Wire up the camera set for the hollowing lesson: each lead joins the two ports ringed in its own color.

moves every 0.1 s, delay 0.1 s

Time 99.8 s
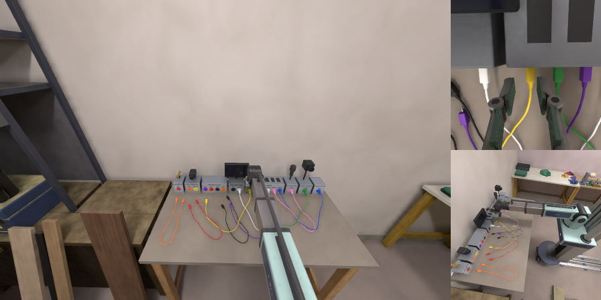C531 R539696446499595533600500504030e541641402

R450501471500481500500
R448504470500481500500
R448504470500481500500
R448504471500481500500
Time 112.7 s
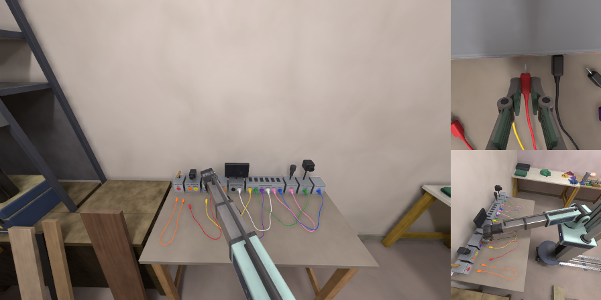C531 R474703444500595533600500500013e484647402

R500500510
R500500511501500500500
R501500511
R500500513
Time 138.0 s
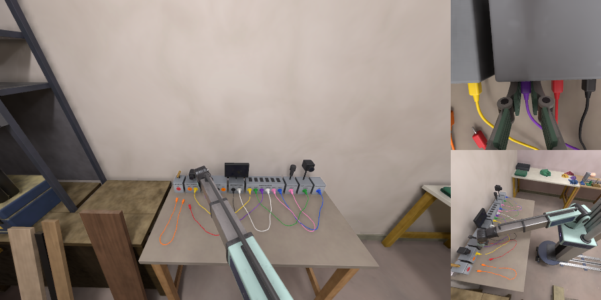C531 R463703449500594533600500500013e474647408

hold
hold
hold
hold
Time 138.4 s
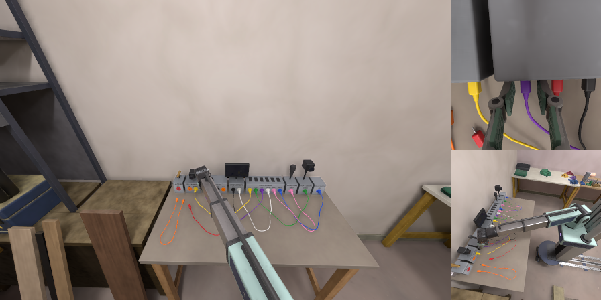C531 R464703449500594533600500500030e474648408

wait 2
R500492499
R498484496
R489476490
R478476484500501500500
R464484479
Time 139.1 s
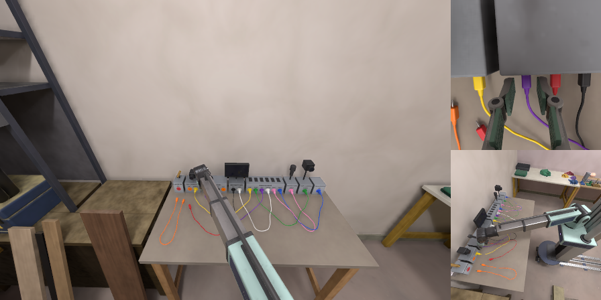C531 R463699448500594533600500500030e473644407

R454494477500502500500
R448502476
R447504476500502500500
R448504476500502500500
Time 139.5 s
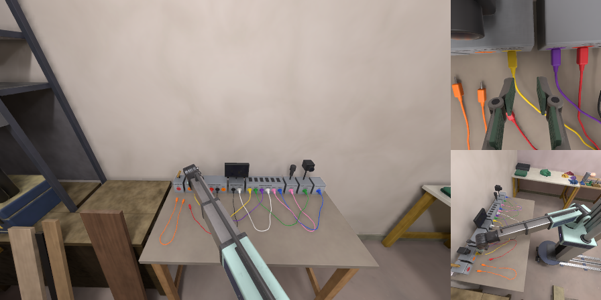C531 R446695439501594533600500498030e457641398

R451504477
R459504481
R470503486499501500500
R483502492
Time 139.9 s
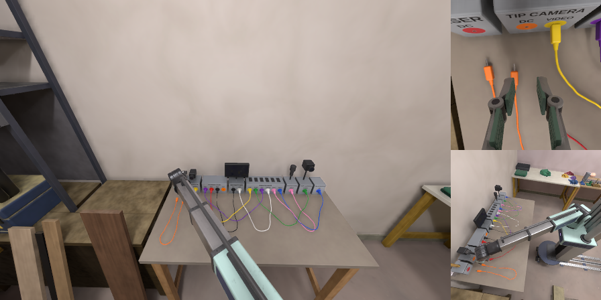C531 R430696431501594533600500497030e443642392

hold
hold
hold
R501508503
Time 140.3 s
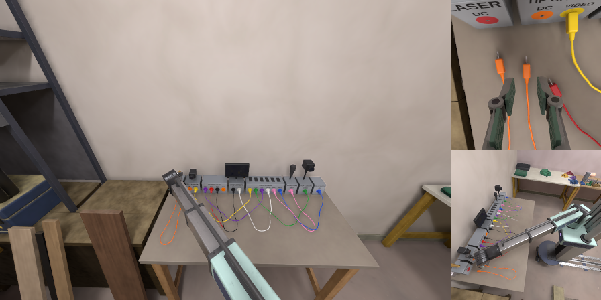C531 R427697429502595532600500496030e441642391

R501517505
R500528506
R500533506
R500531503
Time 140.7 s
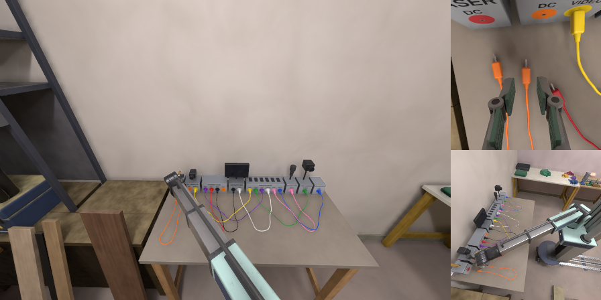C531 R427703431502595532600500496030e441646392

R500524502
R500514500
hold
hold
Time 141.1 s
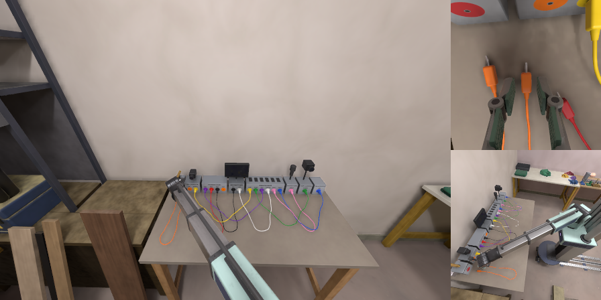C531 R427711432502595532600500496030e441654393

R500500500500501500470
hold
hold
hold
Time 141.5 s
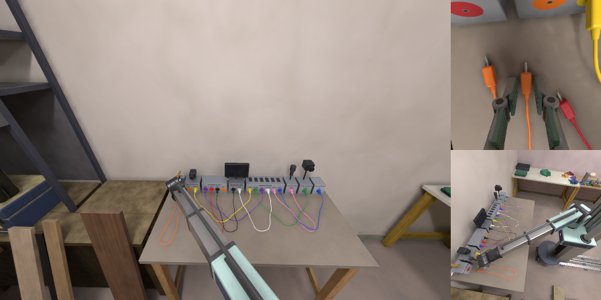C531 R427711432502595532600500495014e441655393

hold
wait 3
R500490500
R501478500
R507463500
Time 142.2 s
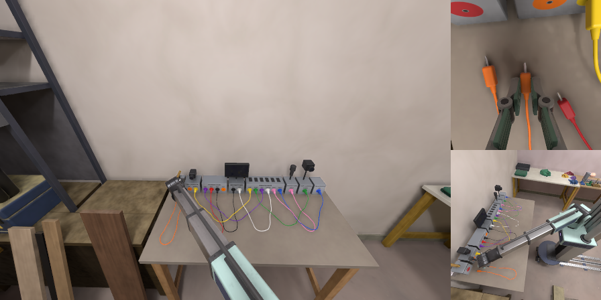C531 R427710432502595532600500495013e441652393

R517457501
R535467503500499500500
R551482504
R562495505501498500500
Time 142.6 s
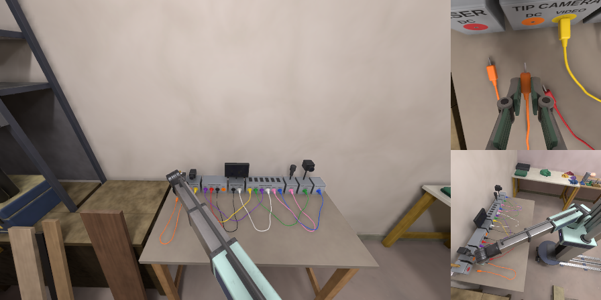C531 R432698432502595532600500495013e446643394

R565499505
R566500505
R566500505500499500500
R566500505
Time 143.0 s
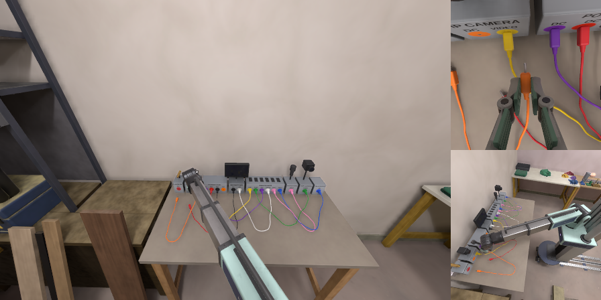C531 R454696434501594533600500497013e466642394

R566500505500498500500
R565500505
R564501506
R557507508500499499500
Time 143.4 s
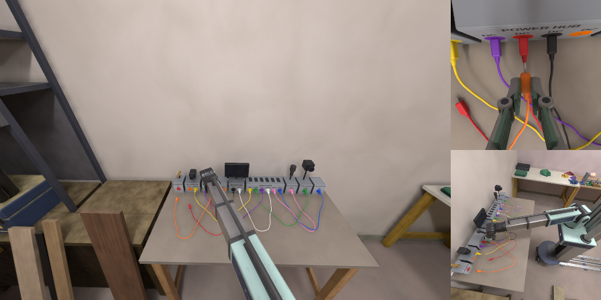C531 R480696437500595533600501499013e492642395

R548513511
R530518515
R514517516
R503512512
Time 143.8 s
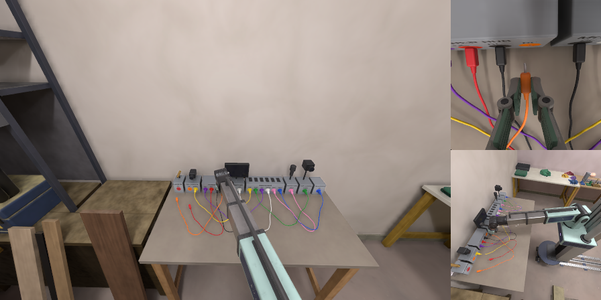C531 R495700440500595533600500500013e502645398

hold
hold
hold
R500500500
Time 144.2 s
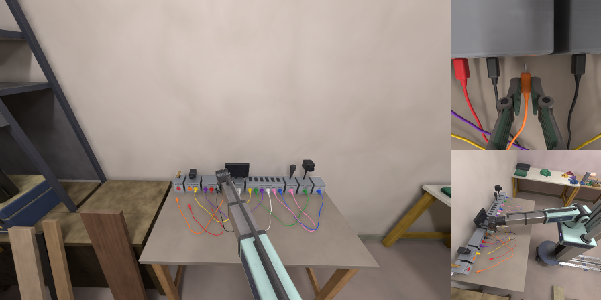C531 R496703443500595533600500500013e502647401

hold
R500500502
R500500504
R500500507
R500500509
R500500510
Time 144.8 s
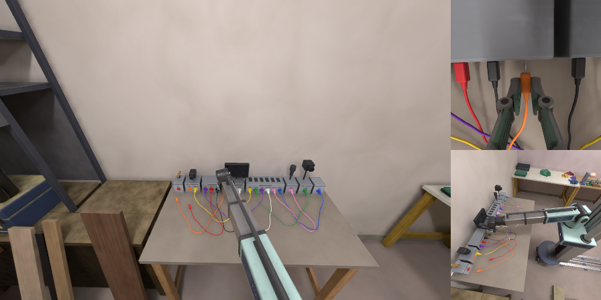C531 R496703445500595533600500500013e502647402

R500500511501500500500
R500500512
R500500514502500500500
R500500515
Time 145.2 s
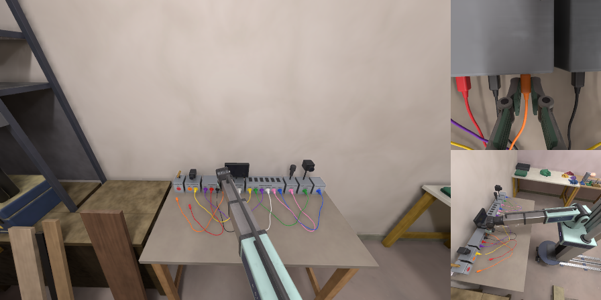C531 R496703448500595532600500500013e502647405

R500500517503500500500
R500500516
hold
R499500515
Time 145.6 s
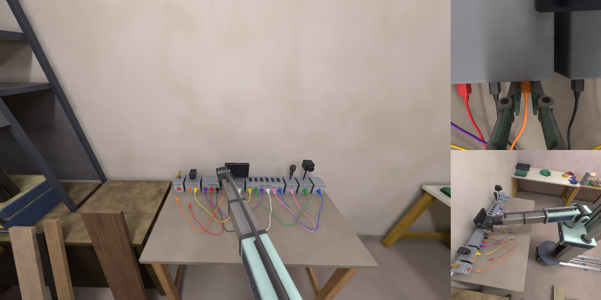C531 R496703450501595532600499500013e502648408

hold
R499500515504500501500
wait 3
R499500507502500500500
R499500499
R499500498501500500500
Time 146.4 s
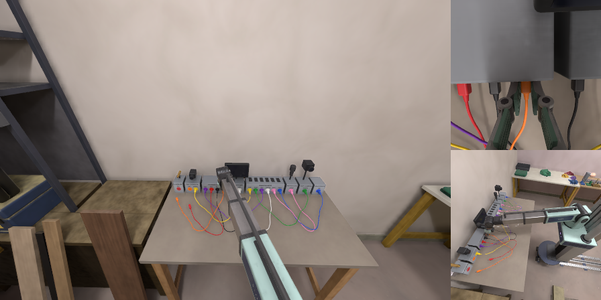C531 R496703449500595532600500500013e502647407

hold
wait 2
R500500499500500500517
R500500500
hold
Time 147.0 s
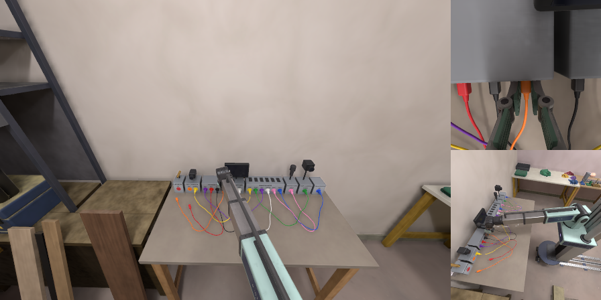C531 R496703449500594533600500500013e502647406

hold
hold
hold
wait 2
R500491498
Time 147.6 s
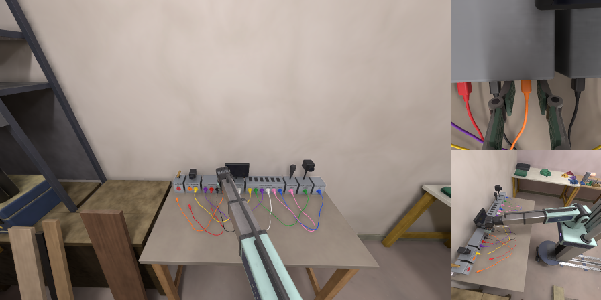C531 R496703449500594533600500500030e502647406

R497482496
R485475492500497500500
R470476490500495500500
R453484490500492500500
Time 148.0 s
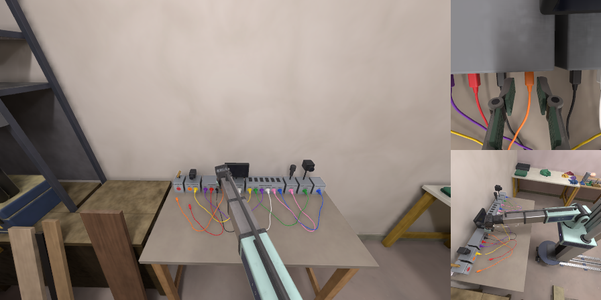C531 R493697447500594533600500502030e501643405

R443493490500490500500
R438501490500489500500
R437503491500488500500
R437503491500489501500
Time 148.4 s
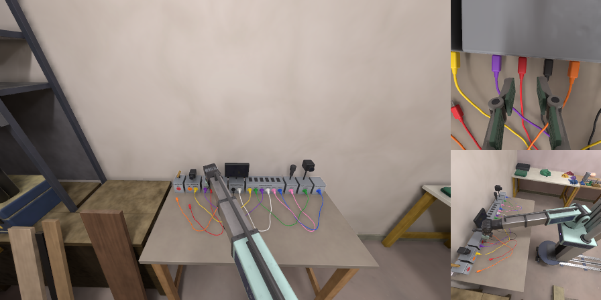C531 R474695443496594533599499513030e487640402

R436503491500489501500
R436503490499489500500
R436502490500488500500
R437502491500488500500
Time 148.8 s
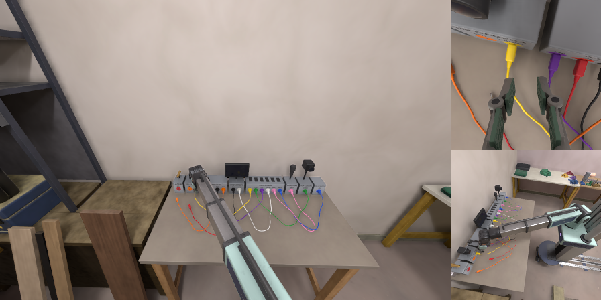C531 R452696440492595531596500526030e470641400

R437502491500489501500
R438502491500489500500
R440502491500489500500
R450502492500491500500
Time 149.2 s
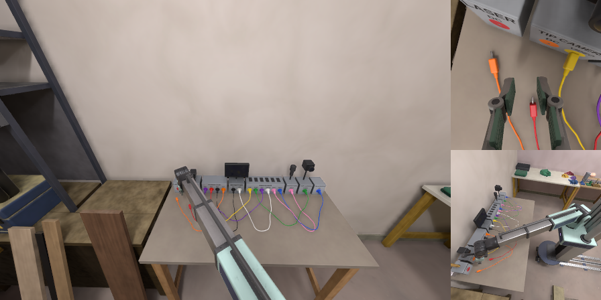C531 R427696436487595530591499541030e448642398

R463502495499494501500
R479501497499496501500
R491500499
hold
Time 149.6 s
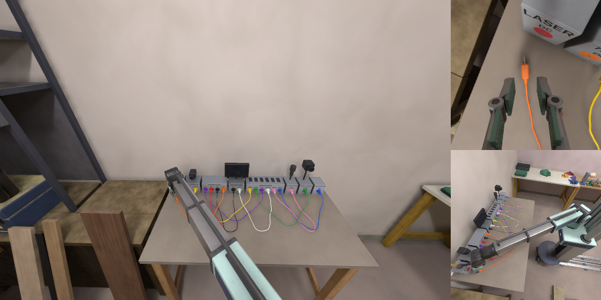C531 R417697434485595528589500546030e441642397

hold
hold
R499508502
R498517504501499500500
R497529506500498500500
